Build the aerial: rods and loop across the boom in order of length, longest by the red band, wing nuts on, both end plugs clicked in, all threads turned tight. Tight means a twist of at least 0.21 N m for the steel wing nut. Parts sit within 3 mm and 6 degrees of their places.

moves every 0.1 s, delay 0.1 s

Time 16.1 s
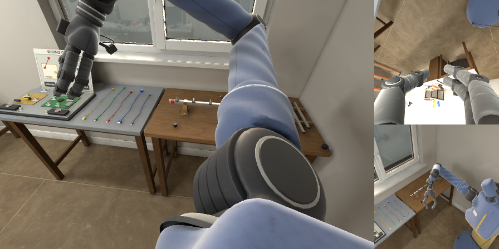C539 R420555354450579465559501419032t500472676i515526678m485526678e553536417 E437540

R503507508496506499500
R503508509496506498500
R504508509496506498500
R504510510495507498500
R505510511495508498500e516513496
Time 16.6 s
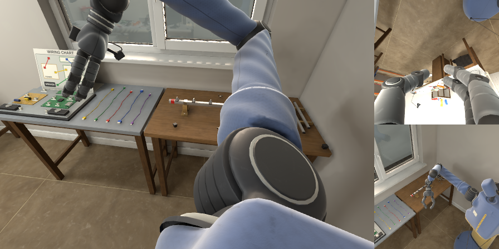C540 R422560359449578464550493414032t500472676i515526678m485526678e559540416 E437540

R506510511496508498500e515513496
R506511512496508497500e517511497
R507511512495508497500e518509495
R507510513495509497500e519509495
R508511513496509497500
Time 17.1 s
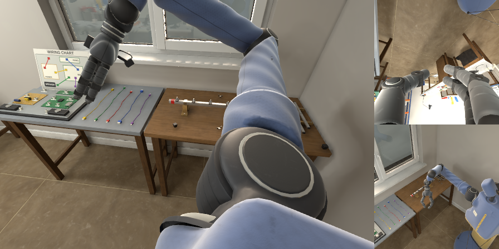C540 R425566367447577465536482408032t500472676i515526678m485526678e566546414 E437540

R508511514496509497500
R509512514496510497500
R510512514496510497500
R512512515495510497500
R512512515495510496500
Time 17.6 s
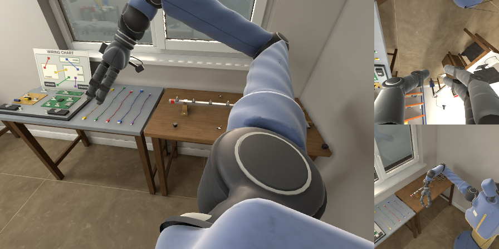C540 R429573375446578468517473405032t500472676i515526678m485526678e575549411 E437540

R513513516496510496500
R513512516497511496500e521500489
R514512516496511496500
R515511515496511496500
R515511516497511496500
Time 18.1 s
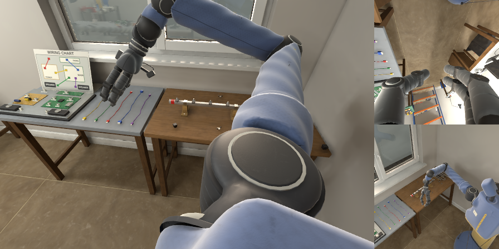C539 R436582385446579471496464407032t500472676i515526678m485526678e584550407 E437540

R516510517497511495500e520491488
R517510516497512495500e522486487
R520511519497514494500e524484486
R523511522497515494500e526482484
R523510520497514494500e523482485
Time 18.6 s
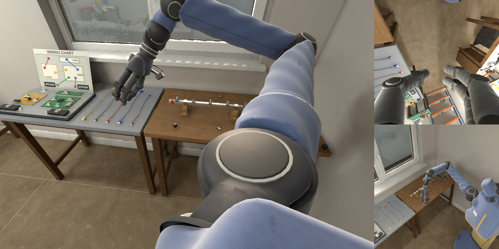C540 R444587394447582478475460412032t500472676i515526678m485526678e593547402 E437540

R520508517498512495500e519485487
R517507515499511495500e516485489
R518506515499511495500e515482488
R518505515499511495500e513480488
R519504515499511495500e512480488
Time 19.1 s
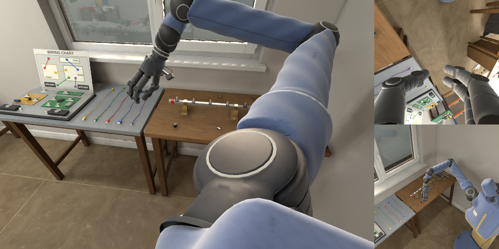C540 R455592404451586486453460422032t500472676i515526678m485526678e602538396 E437540

R518503514499511495500e513479488
R518502514500511496500e509480488
R517501513500510495500e510478489
R516500512500510495500e507477490
R516500512501510495500e504476490
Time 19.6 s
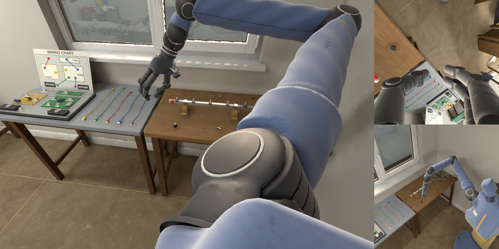C540 R464595413457590494435464433032t500472676i515526678m485526678e606527390 E437540

R515499512501510496500e505477489
R515498512501509496500e503477490
R515497511501509496500e500477491
R513496511502509496500e500476491
R512496510502508496500e498477492
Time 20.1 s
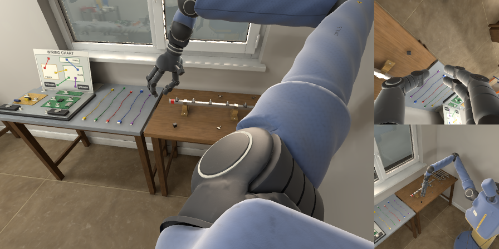C540 R472595420464593502421470446032t500472676i515526678m485526678e608515386 E437540

R511496509502508496500e497476492
R510496509502508496500e495477493
R509494509502507496500e494478494
R509494508502507496500e494479494
R508494508502507497500e493479494
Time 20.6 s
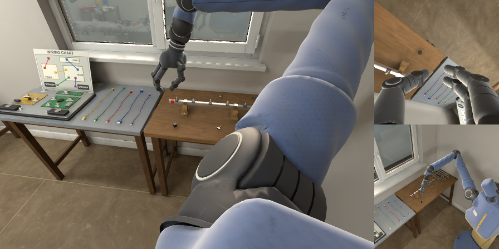C539 R478593426472595510412479457032t500472676i515526678m485526678e605502382 E437540

R506495507502506497500e493481495
R505494506502505497500e492481496
R504494506502505497500e491482497
R504494506503505497500e491484497
R503494505503505497500e491485497
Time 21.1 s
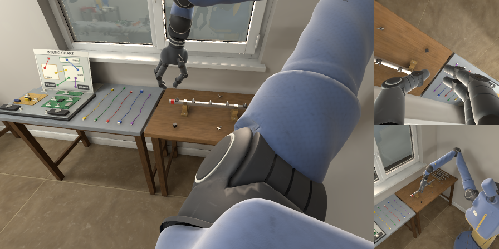C539 R481591431479596516407485466032t500472676i515526678m485526678e601491379 E437540

R502494504502505498500e490485497
R502494504502504498500e490487498
R502495504502504498500e490489499
R501495504502504498500e490488499
R500495503502503498500e490489499
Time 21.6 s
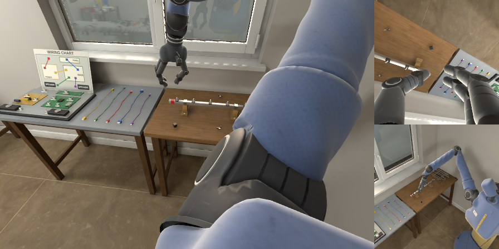C539 R482589434485597521404491473032t500472676i515526678m485526678e595482377 E437540

R499495502502503498500e490491500
R499495502502503498500e491492500
R500495502502502499500e491492499
R500496501502502499500e493494500
R499497501501502499500e493496501
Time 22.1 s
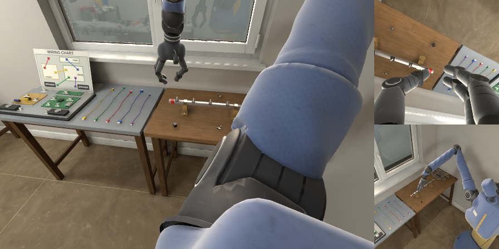C539 R482587436489596524403495478032t500472676i515526678m485526678e590475376 E437540

R499497501501501499500e493496501
R499496501501501499500e495497501
R499496500501501499500e495497502
R499497499501501500500e496499502
R499498499501501500500e497500501
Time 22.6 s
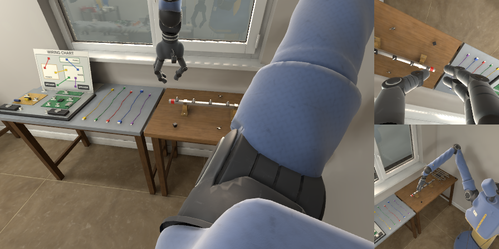C539 R481587438492596526402497480032t500472676i515526678m485526678e586472376 E437540

R500498499
hold
hold
hold
R500501498501501500500
R501505498
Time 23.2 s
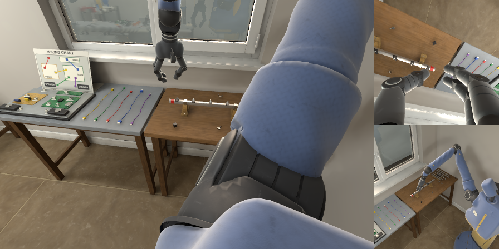C539 R481586438492596527402497481032t500472676i515526678m485526678e585470375 E437540

R501511497501500501500
R502519497502499503500
R504529496503499504500
R505538494503500505500e518527510
R504546493504500507500e519530510
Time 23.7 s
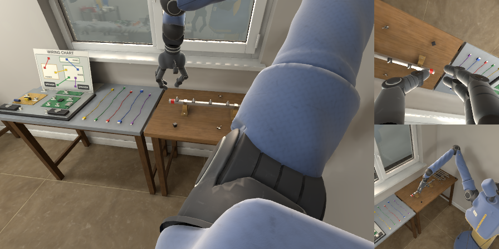C539 R482598437488595530402494481032t500472676i515526678m485526678e589477378 E437540

R504551493505499507500e519532510
R505553492505499507500e517532509
R505552493505499507500e514530508
R504548494504499507500e511527508
R503542495503499506500
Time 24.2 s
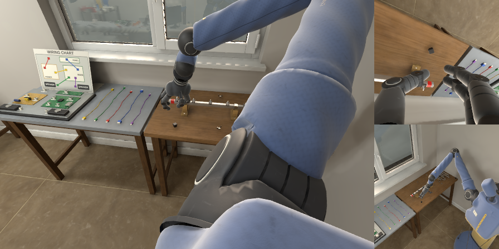C540 R484626434476590537404483479032t500472676i515526678m485526678e597492383 E437540

R502534497503500504500
R501528499503500503500
R500519500
R499511500
R499505500
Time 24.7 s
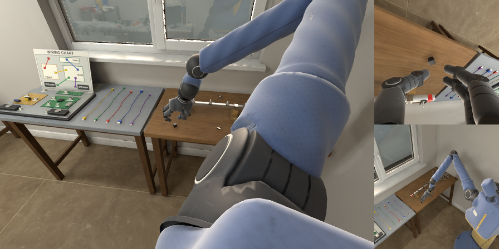C540 R484642433471587540405479478032t500472676i515526678m485526678e598502387 E437540

R500502500500500501500
hold
hold
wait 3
R499498499
hold
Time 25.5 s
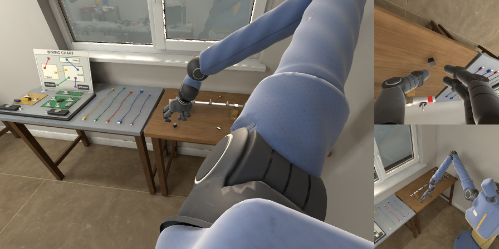C540 R484644434470587540405478478032t500472676i515526678m485526678e598503388 E437540

hold
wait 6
R503506502501501500500
R505513505501502500500
R505514505500503500500
R504512505
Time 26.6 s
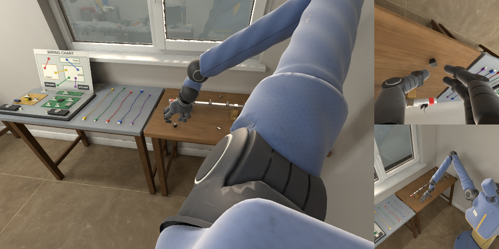C539 R484647435471586541405478479032t500472676i515526678m485526678e597505390 E437540

R501513505
R497514504
R496511503
R498507502t500503500i500497500m500497500
R499503501t500506499i500495499m500495499
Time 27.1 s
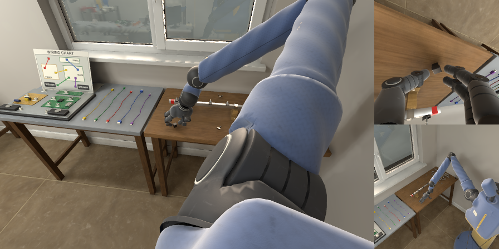C540 R484654438472587541404478481032t500472676i515526678m485526678e595511393 E437540

R499501499t500502500i500498500m500498500
Rt500506498i500494498m500494498
Rt500499500i500501500m500501500
Rt500502501i500497501m500497501
Rt500502501i500498501m500498501
Ri500496501m500496501
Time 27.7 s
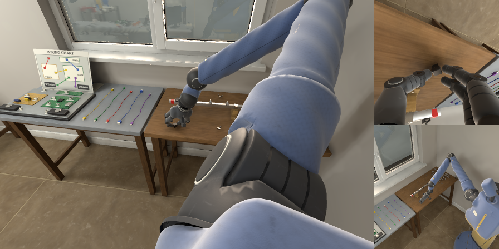C540 R484656439472587541404478481023t500477676i515522678m485522678e595512394 E437540

Rt500505500i500495500m500495500
Ri500495500m500495500
Rt500499500i500499499m500494499
Rm500494500
Rm500495500
